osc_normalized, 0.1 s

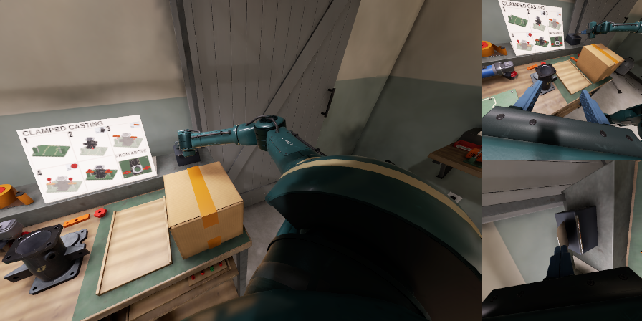R 696 -451 226, 76 -42 -50, -45 23 -87, 0. L 537 297 353, 34 -81 -47, -92 -39 0, 73. Base. Head -53 35. Camera 82 -71 608, 49 -65 -58, -80 -60 0

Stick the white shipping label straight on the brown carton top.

[-0.057, 0.057, 0.127, -0.001, -0.001, 0.009, 1.00, 0.027, -0.059, -0.003, 0.021, 0.020, 0.041, 0.31, 0.000, 0.000, 0.000, 0.000, 0.000]
